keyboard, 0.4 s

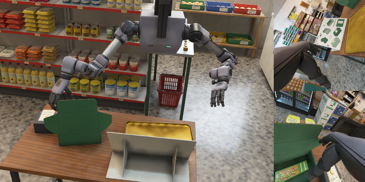R -362 896 1327, 15 99 -5, -62 6 -78, 96, tips 15 -12 123, 26 106 124, 5 106 125, -16 106 122, -40 102 103. L 508 914 1395, 10 78 -61, 69 38 61, 96, tips 15 12 123, 26 -105 124, 5 -106 125, -16 -106 122, -40 -102 103. Base. Camera 1137, 2 52 86, 100 -4 0

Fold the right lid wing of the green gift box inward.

R> a25 r2 s46 k10 e18 l4 little 0 2 0
